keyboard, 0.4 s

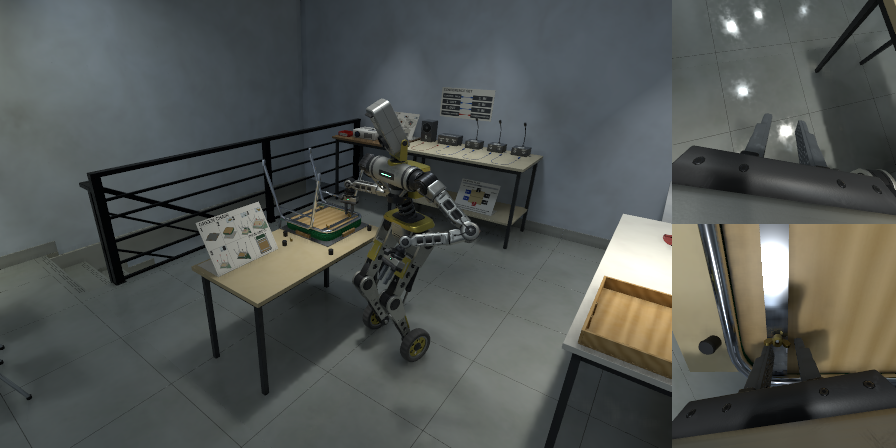R 92 1007 2492, 0 100 1, -89 -1 45, 30. L 226 999 1642, -47 85 -23, -44 0 90, 34. Base. Camera 1720, 0 40 92, 100 0 0

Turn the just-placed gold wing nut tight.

R> a17 s16 q5
